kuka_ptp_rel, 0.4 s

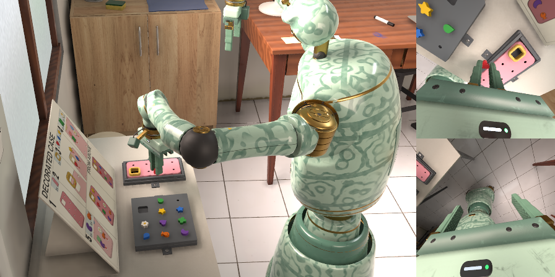R joints 142 42 -87 109 -103 134 -157, 413 -174 321, 0 0 -100, 0 -100 0, 110. L joints 115 45 -106 101 126 -97 138, 536 232 65, -1 1 -100, 81 -58 -1, 16. Torso joints 204. Base. Camera 97 1378 984, 20 -81 -55, -97 -26 3

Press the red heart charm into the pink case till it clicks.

L: PTP_REL {A1 -1.98, A2 -8.07, A3 -0.61, A4 -10.34, A5 0.21, A6 2.19, A7 5.76}
L: GRIP(0.0)
